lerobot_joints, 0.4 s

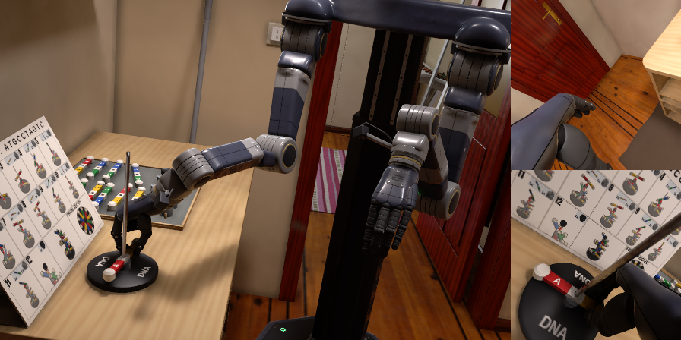R joints -4 32 19 61 -45 -74 69, 564 -371 795, 3 -2 -100, 24 -97 3, 10, tips 15 33 124, 23 59 126, 6 58 125, -10 43 56, -22 41 51. L joints -9 18 -5 114 -7 -96 12, 472 126 951, 0 0 -100, -100 0 0, 96, tips 15 12 123, 21 -106 124, 4 -106 125, -13 -107 122, -28 -104 102. Torso joints 615. Base. Camera 1460 254 1417, -87 -35 -35, -41 90 12
{"right_j1.pos": -4.3, "right_j2.pos": 32.1, "right_j3.pos": 19.0, "right_j4.pos": 61.1, "right_j5.pos": -44.9, "right_j6.pos": -74.3, "right_j7.pos": 68.7, "right_grip.pos": 11, "right_thumb_x.pos": 15.4, "right_thumb_y.pos": 33.2, "right_thumb_z.pos": 124.0, "right_index_x.pos": 23.1, "right_index_y.pos": 58.9, "right_index_z.pos": 125.7, "right_middle_x.pos": 6.2, "right_middle_y.pos": 58.2, "right_middle_z.pos": 124.7, "right_ring_x.pos": -10.5, "right_ring_y.pos": 43.1, "right_ring_z.pos": 55.7, "right_little_x.pos": -22.0, "right_little_y.pos": 41.3, "right_little_z.pos": 51.0, "left_j1.pos": -9.4, "left_j2.pos": 18.2, "left_j3.pos": -5.3, "left_j4.pos": 113.7, "left_j5.pos": -7.4, "left_j6.pos": -95.8, "left_j7.pos": 11.9, "left_grip.pos": 100, "left_thumb_x.pos": 15.0, "left_thumb_y.pos": 12.0, "left_thumb_z.pos": 123.1, "left_index_x.pos": 21.1, "left_index_y.pos": -105.7, "left_index_z.pos": 124.2, "left_middle_x.pos": 4.0, "left_middle_y.pos": -106.2, "left_middle_z.pos": 125.3, "left_ring_x.pos": -12.6, "left_ring_y.pos": -106.9, "left_ring_z.pos": 121.5, "left_little_x.pos": -28.2, "left_little_y.pos": -104.4, "left_little_z.pos": 102.2, "t1.pos": 615.1, "forward.pos": 0.0, "left.pos": 0.0, "turn_left.pos": 0.0}

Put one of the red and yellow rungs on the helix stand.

{"right_j1.pos": -4.2, "right_j2.pos": 31.9, "right_j3.pos": 19.0, "right_j4.pos": 60.3, "right_j5.pos": -44.9, "right_j6.pos": -73.5, "right_j7.pos": 69.1, "right_grip.pos": 0, "right_thumb_x.pos": 15.4, "right_thumb_y.pos": 39.3, "right_thumb_z.pos": 122.0, "right_index_x.pos": 23.1, "right_index_y.pos": 55.9, "right_index_z.pos": 124.7, "right_middle_x.pos": 6.2, "right_middle_y.pos": 55.3, "right_middle_z.pos": 123.8, "right_ring_x.pos": -10.3, "right_ring_y.pos": 42.6, "right_ring_z.pos": 55.7, "right_little_x.pos": -21.5, "right_little_y.pos": 41.3, "right_little_z.pos": 51.0, "left_j1.pos": -9.4, "left_j2.pos": 18.2, "left_j3.pos": -5.3, "left_j4.pos": 113.7, "left_j5.pos": -7.3, "left_j6.pos": -95.8, "left_j7.pos": 11.9, "left_grip.pos": 100, "left_thumb_x.pos": 15.0, "left_thumb_y.pos": 12.0, "left_thumb_z.pos": 123.1, "left_index_x.pos": 21.1, "left_index_y.pos": -105.7, "left_index_z.pos": 124.2, "left_middle_x.pos": 4.0, "left_middle_y.pos": -106.2, "left_middle_z.pos": 125.3, "left_ring_x.pos": -12.6, "left_ring_y.pos": -106.9, "left_ring_z.pos": 121.5, "left_little_x.pos": -28.2, "left_little_y.pos": -104.4, "left_little_z.pos": 102.2, "t1.pos": 615.1, "forward.pos": 0.0, "left.pos": 0.0, "turn_left.pos": 0.0}
